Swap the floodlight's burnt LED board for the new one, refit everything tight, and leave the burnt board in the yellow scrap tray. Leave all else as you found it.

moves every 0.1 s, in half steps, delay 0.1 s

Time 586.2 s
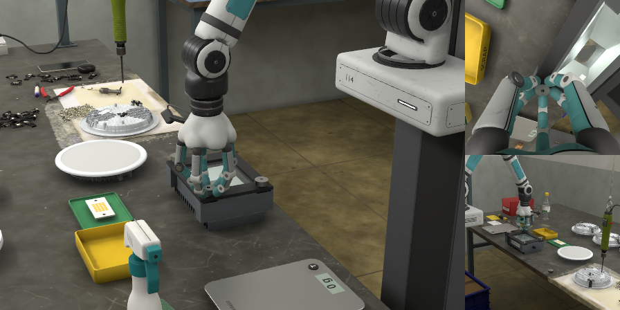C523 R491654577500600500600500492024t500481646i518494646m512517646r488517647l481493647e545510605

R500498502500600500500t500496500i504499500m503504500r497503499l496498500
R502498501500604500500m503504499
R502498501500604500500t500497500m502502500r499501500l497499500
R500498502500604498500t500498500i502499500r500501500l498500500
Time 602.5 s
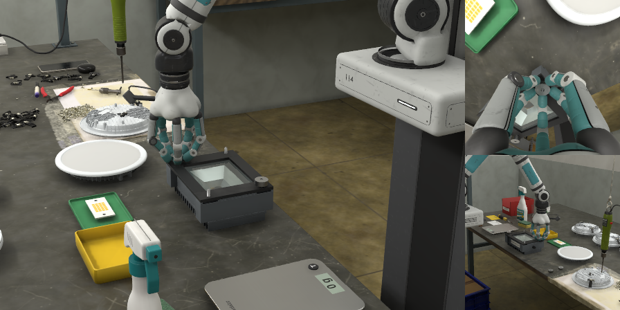C523 R473655618500600500590500543024t500480647i519494647m512516647r488517646l481494647e536512624

R502498501500432500500t500503498i496501498m497495497r502497498l504501498
R502500501500410500500t500508496i491502495m494491494r506493495l508504495
R500500500500400500500t500511494i486502492m492488492r508491492l512506492
R502498500500398500500m494488493r508492494
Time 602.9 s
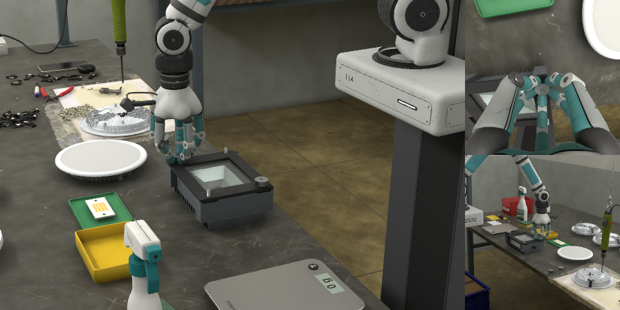C523 R473655618500600500562500579021t500481647i519495647m510516647r489514646l482493646e536513624

R502498501499396502500m495487493
R502498501498396500500
R502496501500398500500t500509496
R502498500500398500500
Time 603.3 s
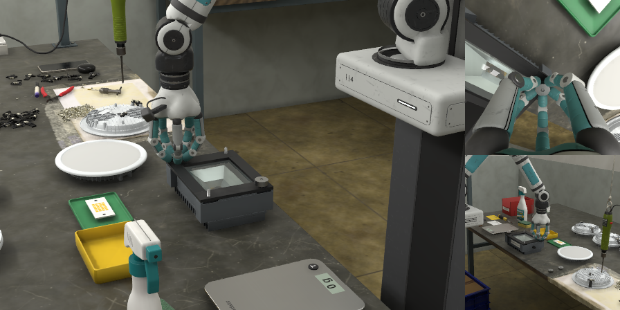C523 R473656618500600499489501599020t500482646i518495646m510515646r490515646l483495646e536513624

R502498500500396500500
R502496500500396500500
R502498500500398500500
R502498500500398500500
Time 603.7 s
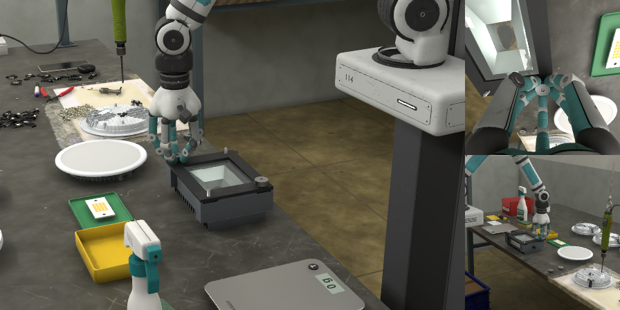C523 R473655618500600500422500562020t500482646i518495646m510515646r490515646l483495646e536513624

R502496500500398500500
R502498500500398500500m495487493r506490494l511504494
R502498500498396500500
R502496501498396500500
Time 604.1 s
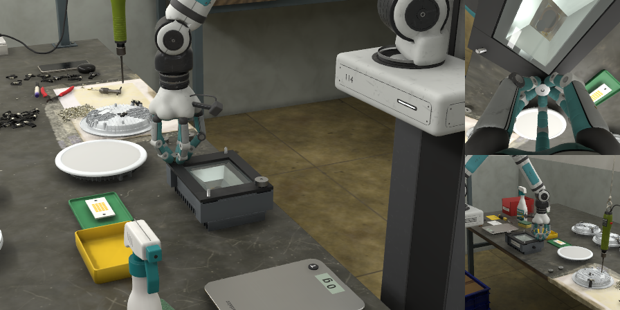C523 R473655618500600500402500480020t500482646i518495646m510515646r490515646l482495646e536513624

R502498501500398500500
R502498500500398502500
R502496501500396502500
R502498501500396500500
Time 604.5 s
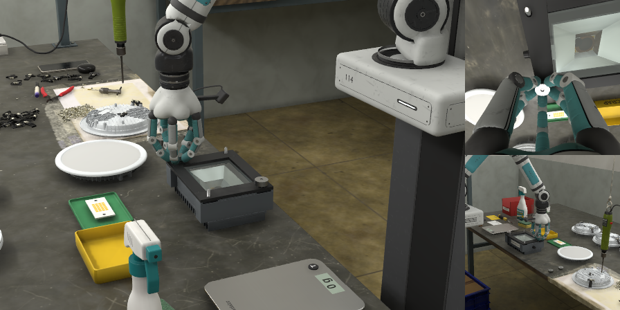C523 R473655618500600499436500423020t500482646i518494646m510515646r489514646l482495646e536512624

R502498501500398500500t500509495m496486493r507491494
R502496501500398500500
R502498501500398500500
R502498501500398500500
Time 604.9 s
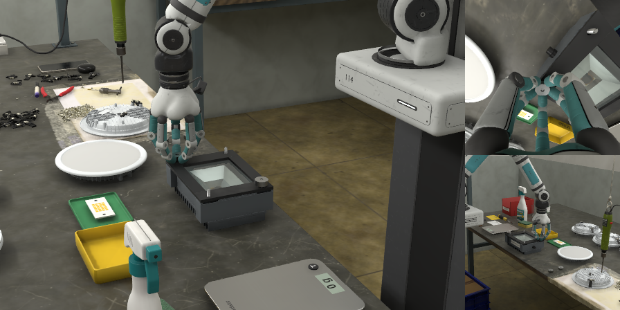C523 R473655618500600500519500402020t500482646i518494646m511515646r490515646l482495646e536512624

R502496501500396502500
R502498501500396502500
R502498501500398500500
R502496501500428500500
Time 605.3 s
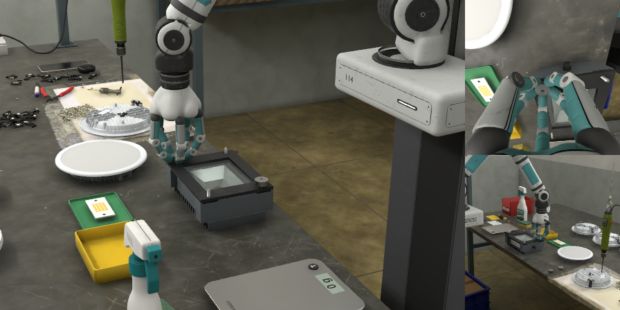C523 R473655618500600500577500436020t500482646i518494646m511515646r490515646l482495646e536512624

R502498501500470500500
hold
Rr506491494l511503494
Rt500508496i489503494m496489494r505492495l510502495
Rt500504498i495501497m498495497r502496498l505501498
R502498501500502500500t500499500i500501500m500501500r500501500l500501500
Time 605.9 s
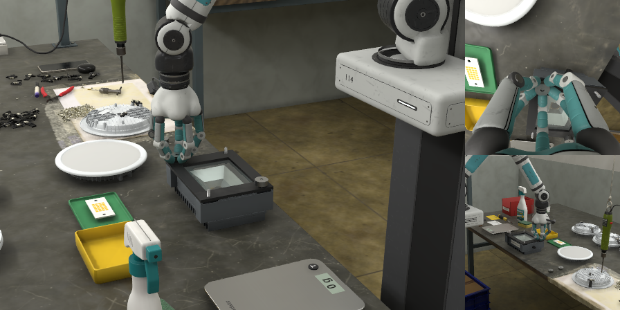C523 R473655618500600500593500464020t500481646i518494646m511514646r490514645l482494646e536512624

R500498502500510500500i501500500l499501500
R500498502500522500500m501500500r500501500l499500500
R502498501498550500500t500499500i501500500m501500500r499500500
R502498501500582500500t500498500i502499500m501501500r499501500l499499500
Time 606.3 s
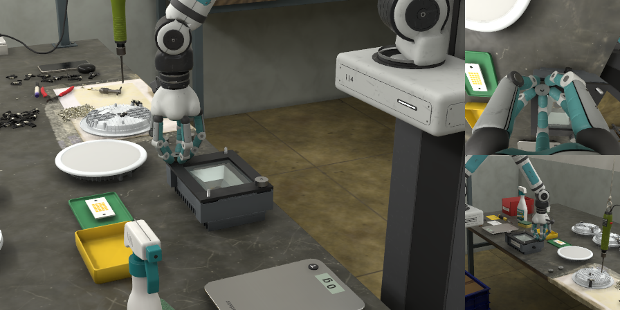C523 R473655618500600500588500452024t500480647i519493646m512516647r489516646l480494647e536512624

R500498502500600500500t500496499i504499499m502503499r497503499l496498499
R500498500500604500500i503499500m502503500
R502498501500604500500t500498500m502503500r498502500
R502498501500604500500l499500501
